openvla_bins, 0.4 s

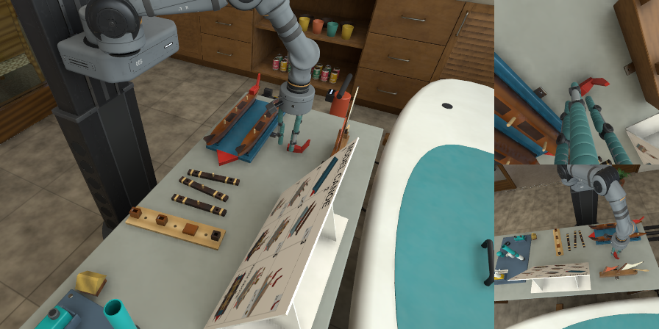R 136 -73 1042, -4 73 68, 96 21 -17, 38. Base. Camera 685, 2 -73 -68

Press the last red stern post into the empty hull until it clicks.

128 135 135 128 128 128 1 128 128 128
